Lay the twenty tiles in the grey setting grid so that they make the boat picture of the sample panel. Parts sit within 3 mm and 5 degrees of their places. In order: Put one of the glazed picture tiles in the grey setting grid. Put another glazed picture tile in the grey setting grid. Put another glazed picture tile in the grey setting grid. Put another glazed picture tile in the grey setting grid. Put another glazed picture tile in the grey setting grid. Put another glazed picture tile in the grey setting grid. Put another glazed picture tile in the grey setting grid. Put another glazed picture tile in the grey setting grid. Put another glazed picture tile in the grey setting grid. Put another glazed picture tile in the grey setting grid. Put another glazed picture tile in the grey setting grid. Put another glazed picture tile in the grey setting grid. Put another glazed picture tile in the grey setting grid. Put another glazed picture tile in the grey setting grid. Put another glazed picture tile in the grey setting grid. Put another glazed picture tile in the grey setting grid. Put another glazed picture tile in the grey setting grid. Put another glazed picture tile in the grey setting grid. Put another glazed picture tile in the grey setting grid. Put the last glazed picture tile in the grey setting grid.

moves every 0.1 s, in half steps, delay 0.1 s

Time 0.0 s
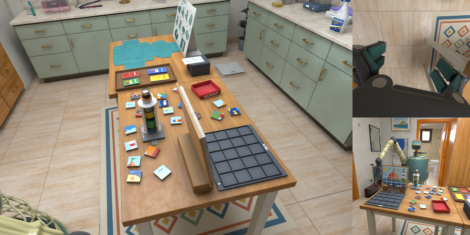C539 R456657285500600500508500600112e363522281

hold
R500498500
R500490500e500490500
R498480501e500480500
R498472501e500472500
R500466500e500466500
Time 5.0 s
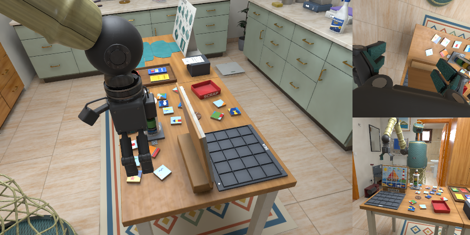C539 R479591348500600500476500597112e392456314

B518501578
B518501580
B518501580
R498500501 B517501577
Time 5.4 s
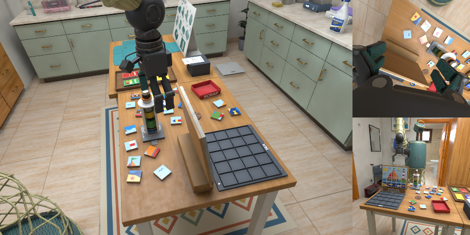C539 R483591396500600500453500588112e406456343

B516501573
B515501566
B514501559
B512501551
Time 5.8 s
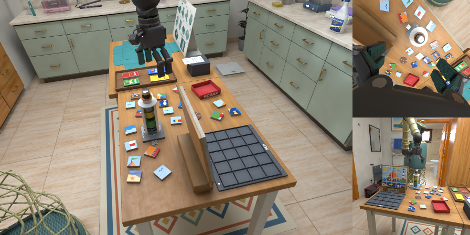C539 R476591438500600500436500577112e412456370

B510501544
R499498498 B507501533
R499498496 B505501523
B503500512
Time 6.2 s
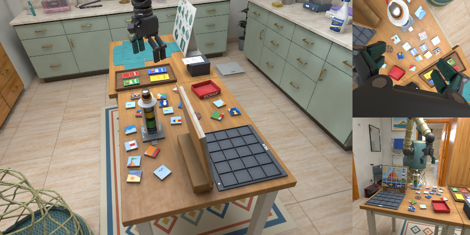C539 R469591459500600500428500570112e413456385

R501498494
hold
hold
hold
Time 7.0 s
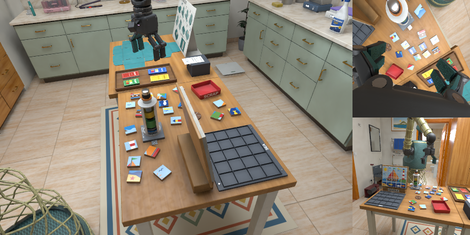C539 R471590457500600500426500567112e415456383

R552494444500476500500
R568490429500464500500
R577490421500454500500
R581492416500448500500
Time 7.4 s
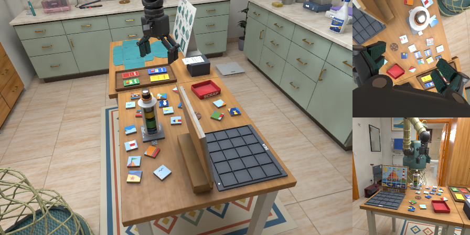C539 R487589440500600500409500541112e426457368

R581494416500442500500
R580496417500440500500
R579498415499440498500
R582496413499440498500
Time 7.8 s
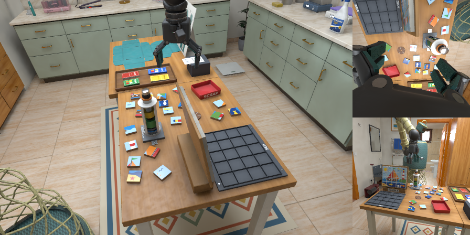C539 R503588424500600500400500503112e439464345

R580496417499442498500e549546403
R577496421499448498500
R573498426500456500500
R561498436500466500500
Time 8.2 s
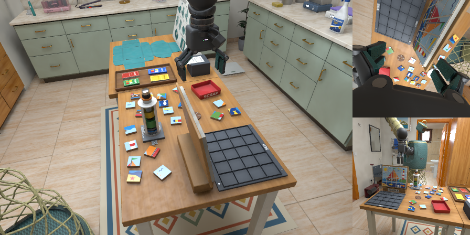C539 R520587406499600500407500464112e449474326

R547498451499476498500
R531496468499486498500
R518496481499492498500
R507498493
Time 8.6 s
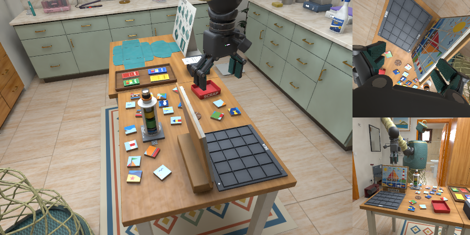C539 R528587398500600500412500452112e451478320

hold
hold
hold
hold
hold
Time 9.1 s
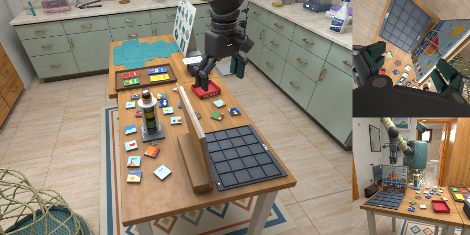C539 R528587398500600500412500452112e451478320

hold
R497498502
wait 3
R498486504500500500460
R494474509500502500460
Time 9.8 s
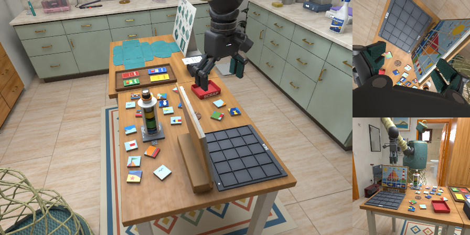C539 R528587398500600500412500452112e451478320

R484472520500504500460
R474480536500506500461
R461500557500512500500e492484539
R448520574500518500500e494484557
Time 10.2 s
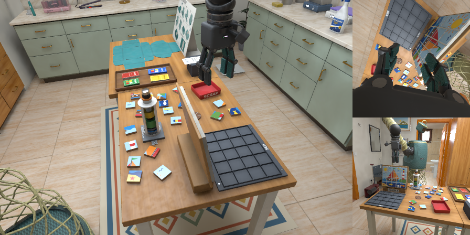C539 R524582404500600500411500455055e449474325

R441534586500524500500e491484575
R436538592500528500500e490484588
R436546589500528500500e490490590
R442556583500526500500e493498588
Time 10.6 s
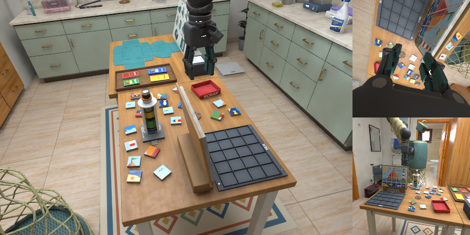C539 R511590422500600500404500473055e447471343

R452576569500522500500
R460594560502518499500
R466606551502514499500
R470608541501510502500
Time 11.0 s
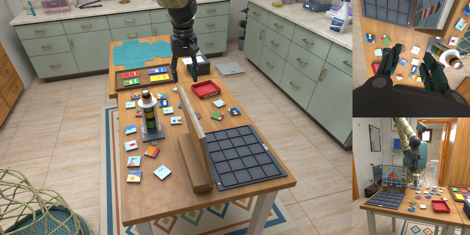C539 R502608437500600499401500488055e448475362

R474612536501508502500
R479612530502508499500
R481612526502506499500
R481606522502504499500
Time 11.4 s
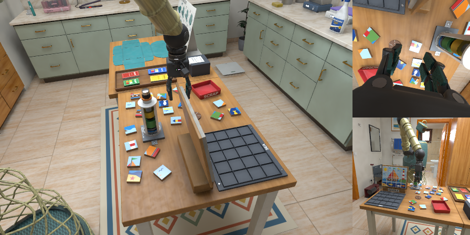C539 R496632445500600499400500495055e452487378

R483592506
R486570493502502499500
R489544483
R492522484e508510495
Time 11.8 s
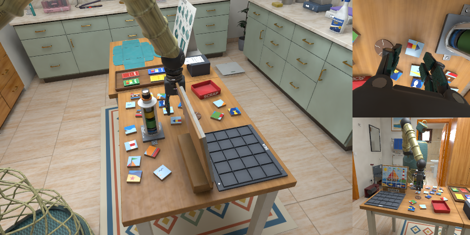C539 R492650446500600500400500497055e455495385

R495508489500500500500
hold
R500500500
hold
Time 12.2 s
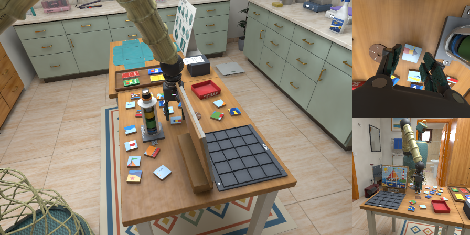C539 R492652444500600500400500497055e455496384

hold
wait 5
R501506494
R502514492500498500500
R501520494
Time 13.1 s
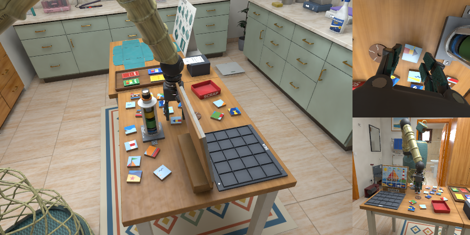C539 R492654443500600500400500496055e456497384

R500520500
R498514501
R498508501
hold
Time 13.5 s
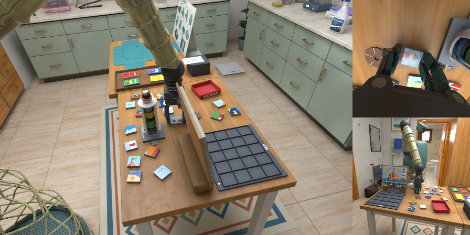C539 R492657443500600500400500496055e457499385

hold
R499500498500500500475
hold
R498498501
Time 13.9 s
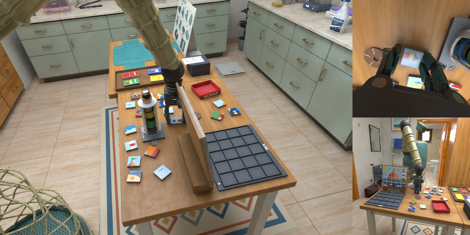C539 R492658443500600500400500496047e457499385

hold
hold
hold
R500486500
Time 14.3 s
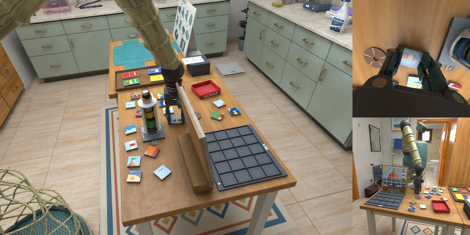C539 R492658443500600500400500496045e457499385

R503468501
R512452504
R527444509500498500500
R561450513498494501500
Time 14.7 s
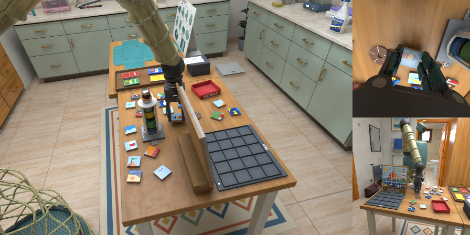C539 R494650444500600500400500496045e456495382

R590462510498492501500
R601468489500490500500
R592468462502490499500
R571466430502488499500
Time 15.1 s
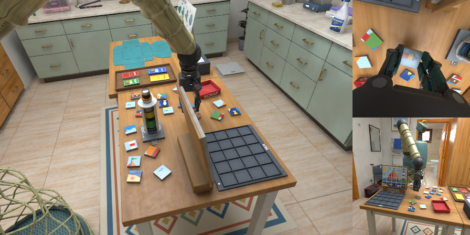C539 R513642443499600499401499489045e462499372

R551474410501488497500
R533500407499490498500
R522526416500492500500
R516550432498494501500e522526457
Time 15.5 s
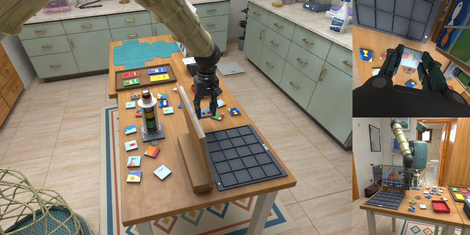C539 R524640422500600500402500480045e466499357

R510556446e522532471
R505544468499498498500
R500528488
R499512498
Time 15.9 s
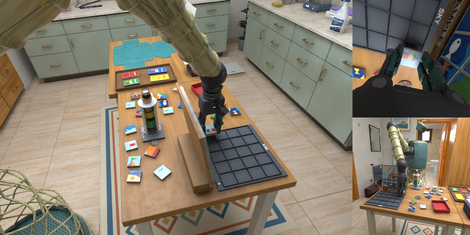C539 R526650414500600500402500479045e469505353

R497504499
hold
R500500500
hold
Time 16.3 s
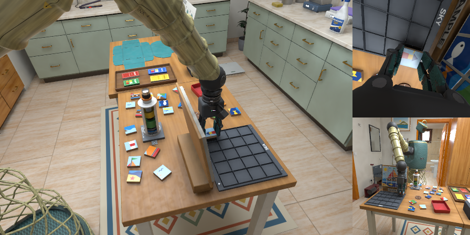C539 R525651414500600500402500479045e469505354

hold
hold
hold
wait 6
R496504498
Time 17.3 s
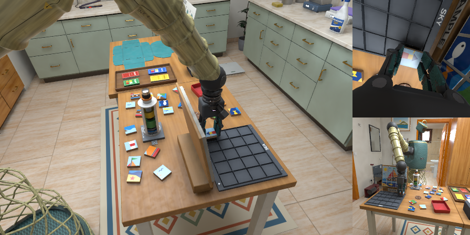C539 R525651414500600500402500479045e469505354

R497508495
R498512497
R500514500
R498512501
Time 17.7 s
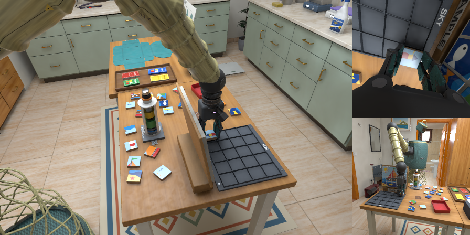C539 R525654414500600500402500479045e470507354

R498510501
hold
R498502501
hold
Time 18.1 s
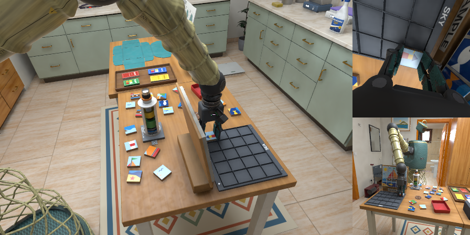C539 R525656414500600500402500479045e470508355

hold
hold
R499498498500500500510
hold
hold
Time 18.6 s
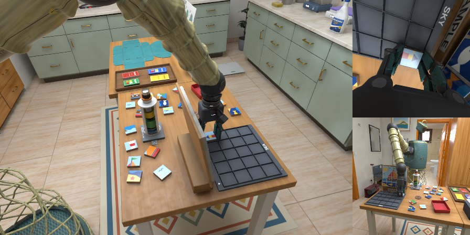C539 R525655413500600500402500479055e470508355

R498500501
hold
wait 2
R502486503
R507472510
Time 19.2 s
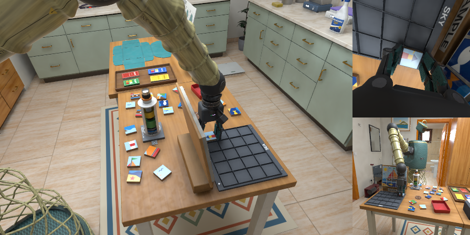C539 R525655414500600500402500479055e470507355

R508460526
R505456547
R488464577500502500500
R467476600
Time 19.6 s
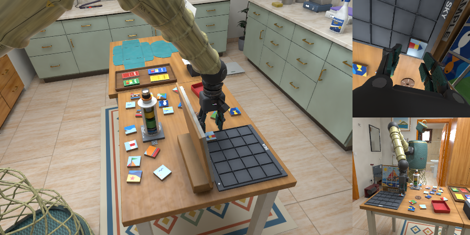C539 R525646427500600500402500480055e468504360

R445490605500502500500
R426500603500504500500
R412506588500504500500e469486573
R401506579500504500500e464480566
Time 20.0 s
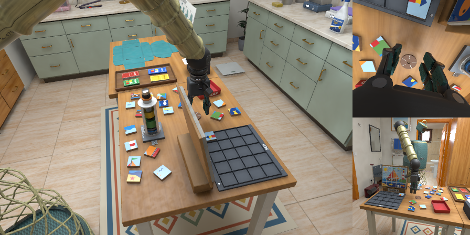C539 R508646448500600500402500482055e462502377

R394504569502504499500e459474565
R388504563502506499500e454472566
R385506558e452474565
R386506555498504501500
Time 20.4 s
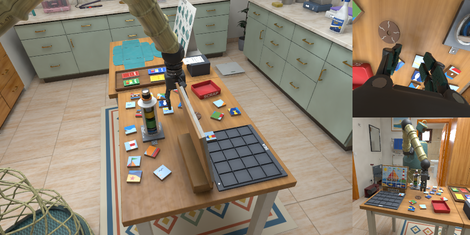C539 R487648460501600500401501485055e452496392

R388506556499504503500
R394506557501504502500
R411510551
R433514544
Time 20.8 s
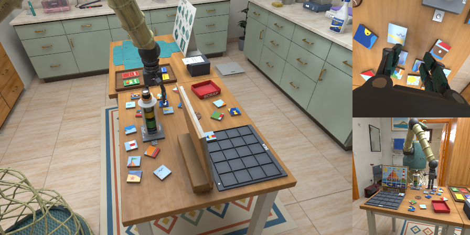C539 R465649472500600500401500488055e440493406

R456516531
R476516518
R490508507
R498502501
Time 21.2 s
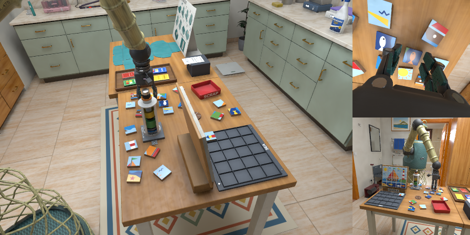C539 R458652476500600500401500488055e437495412

hold
R500500500
hold
hold
hold
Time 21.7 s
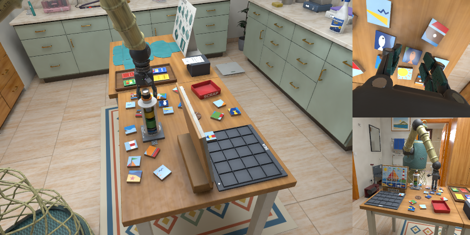C539 R458652476500600500401500488055e437495412

R498502501
R496504505
R496508505
R495512503
R498518501
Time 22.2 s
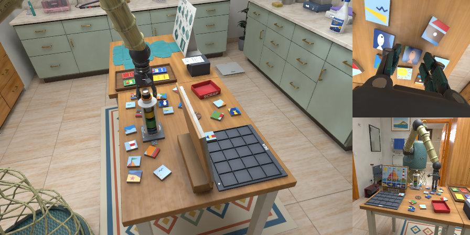C539 R457654477500600500401500488055e437496413

R500520500
R500516500
hold
R497502499
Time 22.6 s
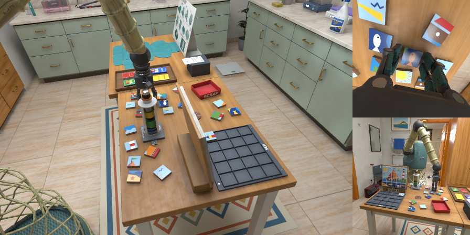C539 R457658477500600500401500488055e437498415

R497500499500500500475
R500500500
hold
hold
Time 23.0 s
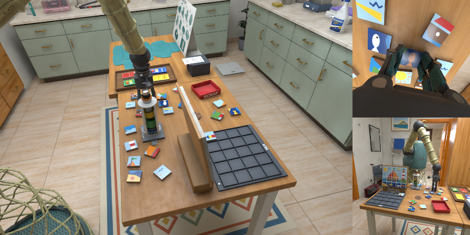C539 R457658477500600500401500488045e437498415

hold
hold
R500488500
R502472499
R508454495500504500500
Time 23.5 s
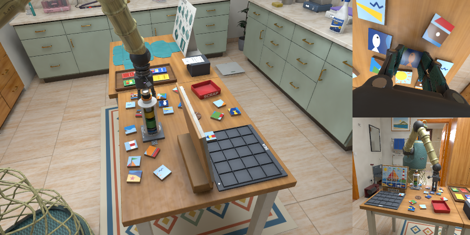C539 R457656477500600500401500488045e437497414

R521446489500510500500
R546456475500526500500
R571472463500542500500
R593486452500562500500
